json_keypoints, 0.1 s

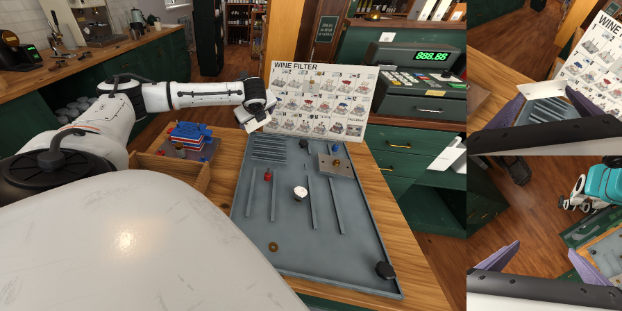R 360 -421 419, 0 0 -100, 0 100 0, 128. L 575 545 118, 53 48 -70, 85 -29 44, 109. Base. Head 54 41. Camera 119 68 505, 44 61 -66, 81 -59 0
{"right": {"points": [360.0, -420.9, 539.2, 359.7, -494.7, 419.1, 360.1, -346.7, 419.3]}, "left": {"points": [512.3, 487.4, 202.6, 630.2, 525.8, 146.3, 520.6, 563.8, 90.1]}, "base": [0.0, 0.0, 0.000], "head": [0.943, 0.721]}

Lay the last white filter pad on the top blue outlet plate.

{"right": {"points": [359.8, -420.9, 539.2, 359.7, -494.8, 419.1, 360.0, -346.8, 419.3]}, "left": {"points": [479.3, 504.8, 209.4, 589.8, 562.8, 160.6, 494.7, 561.4, 89.0]}, "base": [0.0, -0.1, 0.000]}
